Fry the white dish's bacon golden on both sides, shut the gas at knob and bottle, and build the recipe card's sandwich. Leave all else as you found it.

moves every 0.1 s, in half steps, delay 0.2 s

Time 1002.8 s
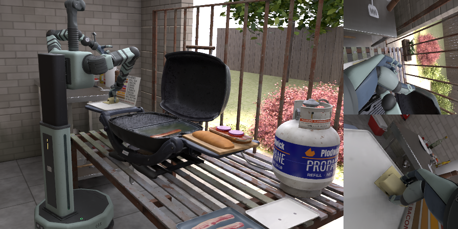C514 R391621857498600502430498571035t513516604i517562605m504565605r490561602e436529792 L389529863600500507504423436039t512496604i513426605m506463562r492466555e282504857

hold
Rt500504500i500497500m500497500
Rt500504500i500497500m500497500r500498500
Rr500498500
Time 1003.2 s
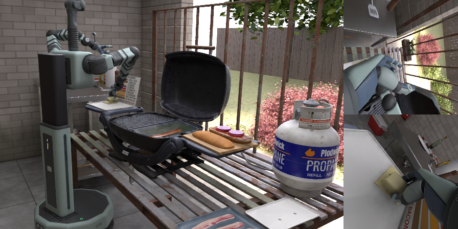C514 R391621857498600502430498571028t513521604i517561605m504563605r490559602e436529792 L389529863600500507504423436039t512496604i513426605m506463562r492466555e282504857

Rt500502500r500498500
Rt500498500i500501500m500501500r500501500
Rt500493500i500505500m500505500r500507500
R500498498t500489500i500508500m500507500r500511500
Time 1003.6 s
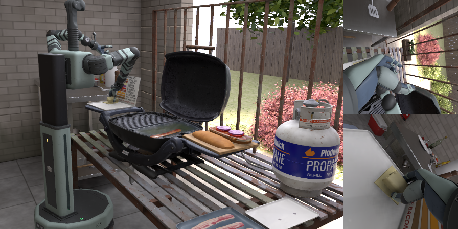C514 R391621857498600502430498571026t513521604i517560605m504561605r490558602e436529792 L389529863600500507504423436039t512496604i513426605m506463562r492466555e282504857

Rt500490501i500507500
Rt500492501i500506500
Rt500497500i500502500
hold
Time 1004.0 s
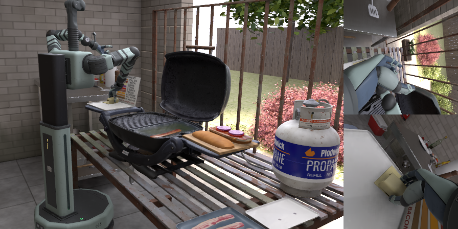C514 R391621857498600502430497571044t513511605i517568605m504567605r490567602e436529792 L389529863600500507504423436039t512496604i513426605m506463562r492466555e282504857

Rt500501500i500499500
R498500498t500501500
hold
R498498500
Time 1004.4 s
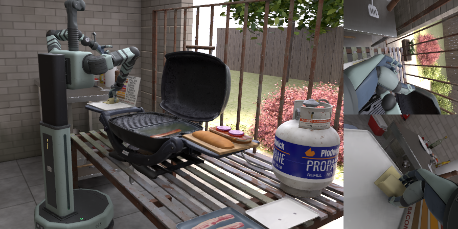C514 R390621857498600502430498571045t512510605i517568605m504568605r490568602e436529792 L389529863600500507504423436039t512496604i513426605m506463562r492466555e282504857

R498498500t500502500
R496498501
R496498501
R498498500
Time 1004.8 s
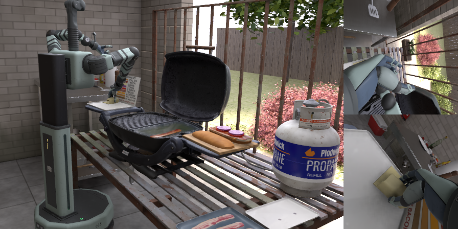C514 R390621858498600502430498571045t512510605i517568605m504568605r490568602e435529793 L389529863600500507504423436039t512496604i513426605m506463562r492466555e282504857

R498498500
R496500501t500502500
R496500501
hold
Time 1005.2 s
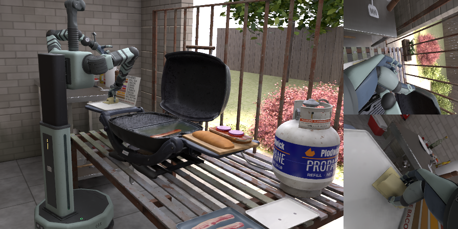C514 R389621859498600502430498571045t512511605i517568605m504568605r490568602e435529793 L389529863600500507504423436039t512496604i513426605m506463562r492466555e282504857

R500498498
hold
hold
Rt500501500i500498500m500499501r500498500
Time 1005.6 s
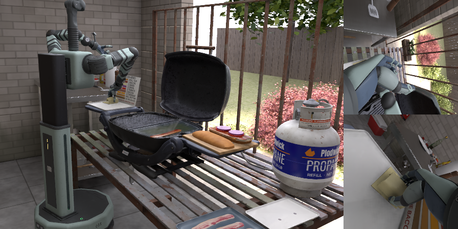C514 R389621859498600502430498571044t513511605i517568605m504568605r490568602e434530793 L389529863600500507504423436039t512496604i513426605m506463562r492466555e282504857

Rt500500499i500495500m500495500r500495500
hold
Rt500501500i500499500m499500500r500496500
Rt500506500i500499500m500501500r500497500
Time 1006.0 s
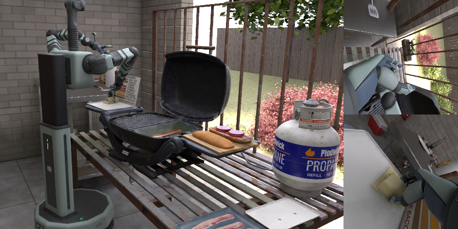C514 R389621859498600502430498571041t513511604i517565606m504565605r490564602e434530793 L389529863600500507504423436039t512496604i513426605m506463562r492466555e282504857

Rt500508500i500499500m500501500
Rt500508500i500497500m500498500r500498500
Rt500506499i500496499r500497500
Rt500505499i500496499m500496499r500496500
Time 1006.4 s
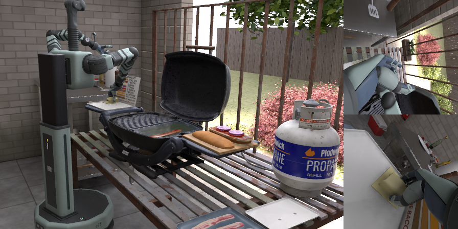C514 R389621859498600502430498571036t513516604i517564606m503565605r490562602e434530793 L389529863600500507504423436039t512496604i513426605m506463562r492466555e282504857

Rt500505499i500496499
Rm500497500r500497500
hold
Rt500501500
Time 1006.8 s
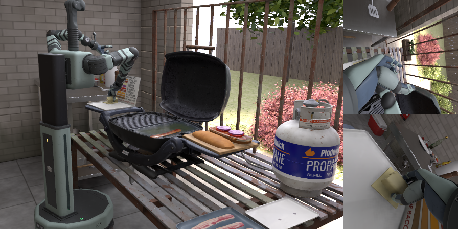C514 R389621859498600502430498571027t513521603i517560605m503561605r490557602e434530793 L389529863600500507504423436039t512496604i513426605m506463562r492466555e282504857

Rm500499500r500498500
Rt500499501
Ri500499501
hold
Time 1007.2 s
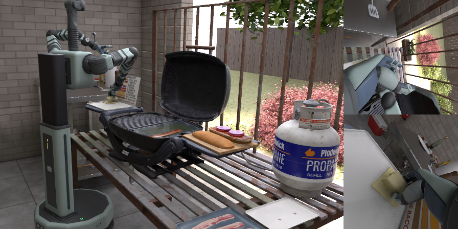C514 R389621859498600502430498571026t513521604i517559605m503560605r490556602e434530793 L389529863600500507504423436039t512496604i513426605m506463562r492466555e282504857

R499496496m500499500r500499500
R499494496r500498500
R502494498i500499500m500498500
R502492498
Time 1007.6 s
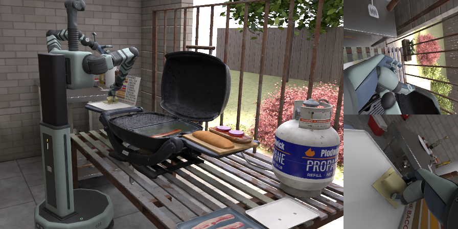C514 R389621859498600502430498571027t513519604i517559606m503559605r490555603e434529793 L389529863600500507504423436039t512496604i513426605m506463562r492466555e282504857

R500490498
R499488496i500499500r500499500
R499488496
R502486498
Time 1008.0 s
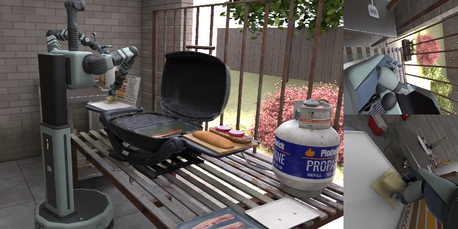C514 R389619859498600502430498571026t513519604i517559606m503558605r490554603e435528793 L389529863600500507504423436039t512496604i513426605m506463562r492466555e282504857

R502486498t500502500
Rr500499500
hold
Ri500498500
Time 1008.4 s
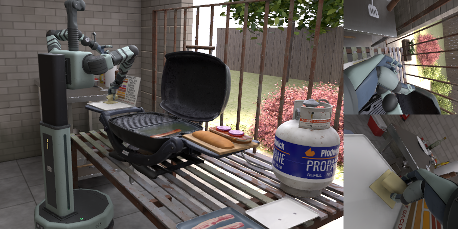C514 R389617859498600502430498571025t513520605i517558606m503558605r490553603e435526792 L389529863600500507504423436039t512496604i513426605m506463562r492466555e282504857

Rm500499501
Rm500499500
Rt500502500r500499500
Rm500499500
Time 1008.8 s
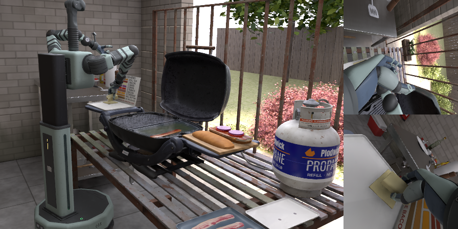C514 R389617859498600502430498571024t513520605i517557606m503558605r490552603e435526792 L389529863600500507504423436039t512496604i513426605m506463562r492466555e282504857

Rt500501500r500501500
Rt500499500i500501500m500501500r500505500
Rt500498500i500502500m500502500r500507500
Rr500506500
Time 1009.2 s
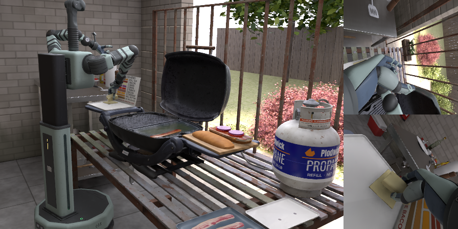C514 R389617859498600502430498571023t513521605i517557606m503557605r490553603e435526792 L389529863600500507504423436039t512496604i513426605m506463562r492466555e282504857

Ri500501499
hold
hold
hold
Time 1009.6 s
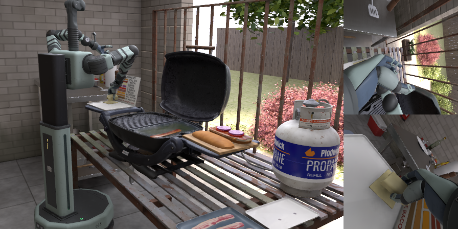C514 R389617859498600502430498571028t512519605i517560605m503559605r490559603e435526792 L389529863600500507504423436039t512496604i513426605m506463562r492466555e282504857

Rt500501499
hold
Ri501499500
hold
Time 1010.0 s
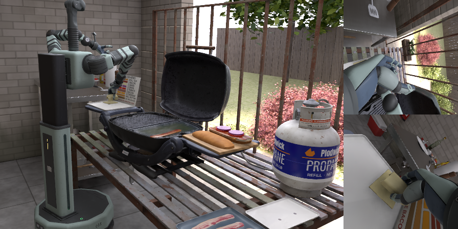C514 R389617859498600502430498571028t513519604i517560605m503559605r490559603e435526792 L389529863600500507504423436039t512496604i513426605m506463562r492466555e282504857

R500496498
R500488498t500503500i500499500m500499500r500498500
R499478496t501506499i499498499m500498499r500495500
R499464496
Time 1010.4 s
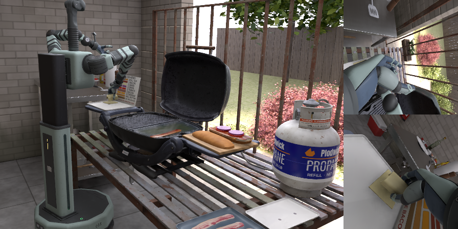C514 R389616859498600502430497571026t513520604i518559605m503558605r490558603e435526792 L389529863600500507504423436039t512496604i513426605m506463562r492466555e282504857

R505454491500502500500i499497500m500498500r500496499
R527460467500514500500t500503500e529470465
R549474441500526500500m500499500e549472443
R565484426500534500500m500499500r500499500
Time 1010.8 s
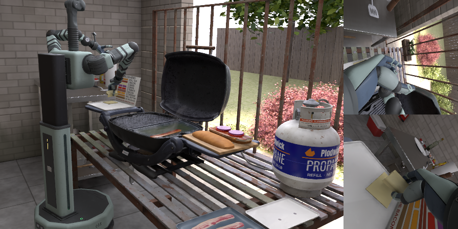C514 R392608855499600502435498576020t513524603i517557605m503556605r490554602e437519788 L389529863600500507504423436039t512496604i513426605m506463562r492466555e282504857

R568492420498538500500t500501500m500498500r500498500
R568496420498538500500t499500500
R568496420500538500500r500498500
R568496420500538500500t500499500
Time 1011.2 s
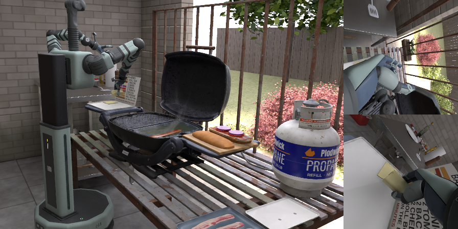C514 R407606838499600502459498591019t513524604i517557605m503555605r490552602e448514772 L389529863600500507504423436039t512496604i513426605m506463562r492466555e282504857

R568496420498538500500r500499500e536496415
R568496420498538500500
R570496419498538500500
R570494419498538498500
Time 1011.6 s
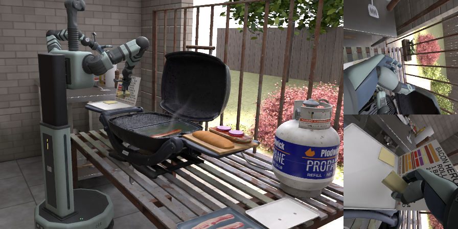C514 R422605821499600502487498599020t513523604i517557605m503554605r490551602e456512753 L389529863600500507504423436039t512496604i513426605m506463562r492466555e282504858

R568494420500538498500
R568496420500538500500
R568496420498538500500
R568494420498538498500e495534387
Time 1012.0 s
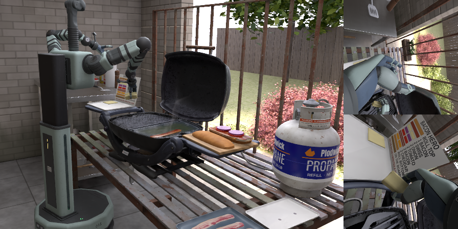C514 R435605805499600502512498599020t513523604i517557605m503554605r490551602e459514730 L389529863600500507504423436039t512496604i513426605m506463562r492466555e282504858

R566494422500536498500e489548384
R555496430500532500500e483554399
R547496441498528500500e482562420
R542496448498524498500e484608428
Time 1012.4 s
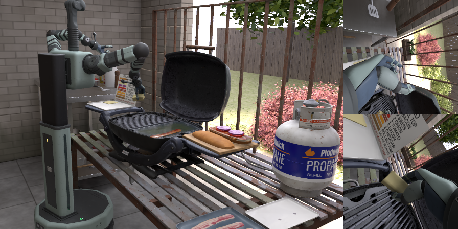C514 R449604789499600502538498592020t513523604i517557605m503554605r490551602e457524705 L389529863600500507504423436039t512496604i513426605m506463562r492466555e282504858

R537496455498522498500e482658442
R533496458498520500500e478650467
R533498458498518500500e475596482
R535498456498520498500e475552482
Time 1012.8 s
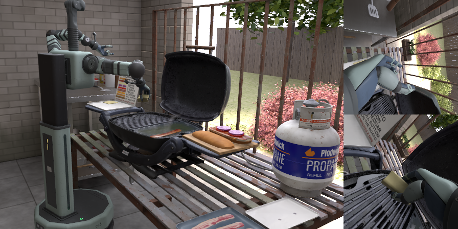C514 R457603780499600502553499585020t513523604i517557605m503554605r490551602e452554693 L389529863600500507504423436039t512496604i513426605m506463562r492466555e282504858

R544496446498526498500e471534474
R555494430498532498500e464528468
R564494420498536498500e463514464
R567494418500538498500e463500464
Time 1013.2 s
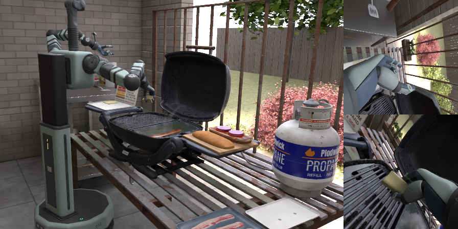C514 R467603768500600501568500573020t513523604i517557605m503554605r490551602e445564687 L389529863600500507504423436039t512496604i513426605m506463562r492466555e282504858

R568496420500538500500e468492467
R566494422498538500500e477484473
R564494424498538498500e482476475
R564494424498538498500e486468478
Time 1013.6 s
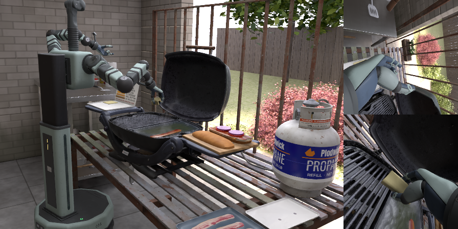C514 R484602748499600501588500548020t513523604i517557605m503554605r490551602e438564680 L389529863600500507504423436039t512496604i513426605m506463562r492466555e282504858

R554496434500532498500e489468486
R540496451500524498500e494474491
R522496472500514500500e499484496
hold
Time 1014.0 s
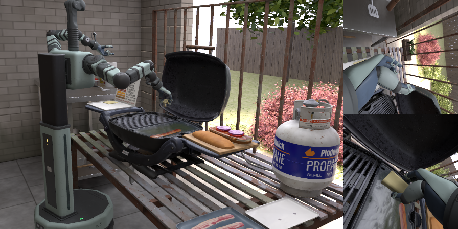C514 R494602736500600500596500529020t513523604i517557605m503554605r490551602e435558676 L389529863600500507504423436039t512496604i513426605m506463562r492466555e282504858

R498498500
hold
R496498501500500498500
hold
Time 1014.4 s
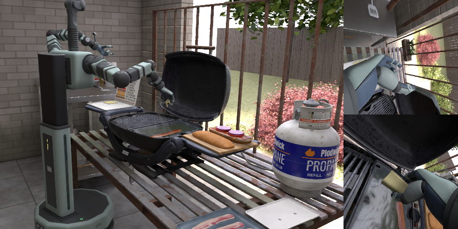C514 R495602735500600500596500527020t513523604i517557605m503554605r490551602e435557676 L389529863600500507504423436039t512496604i513426605m506463562r492466555e282504858

B500499500
R498498498 B498496501
B494490504
B490483506
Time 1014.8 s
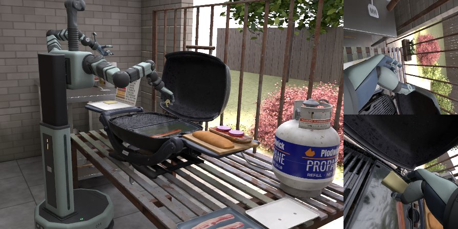C514 R495602735500600500596500527020t513523604i517557605m503554605r490551602e435557675 L389529863600500507504423436039t512496604i513426605m506463562r492466555e282504857

B487476508
B484471510
B481465512
B478460513
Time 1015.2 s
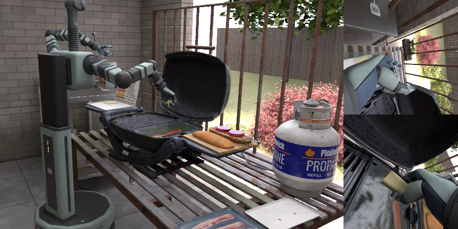C514 R500601728501600500596500529020t513523604i517557605m503554605r490551602e441557667 L391529853600500509506423436039t512496604i513426605m506463562r492466555e284504845

B475455515
B473451517
B471446518
B469443519
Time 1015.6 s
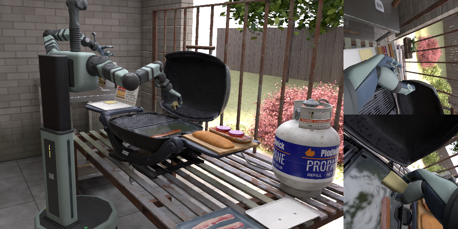C514 R511601714500600500594500534020t513523604i517557605m503554605r490551602e453557652 L395529833599500515509423437039t512496604i513426605m506463562r492466555e288504823

B468441520
B468440521
B467438521
B466437521
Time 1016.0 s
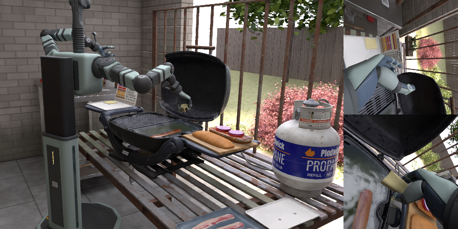C514 R523602699500600500592500539020t513523604i517557605m503554605r490551602e471557632 L402529812598500520513423437039t512496604i513426605m506463562r492466555e296504793

B466437521
B466438521
B467440520
B469442520
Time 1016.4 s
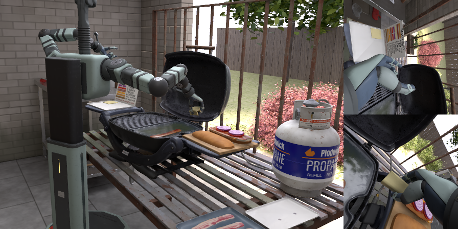C514 R541602680500600500589500546020t513523604i517557605m503554605r490551602e491557612 L412529784596500527517423438039t512496604i513426605m506463562r492466555e306504761

B470444519
B472448518
B474452516
B477457514
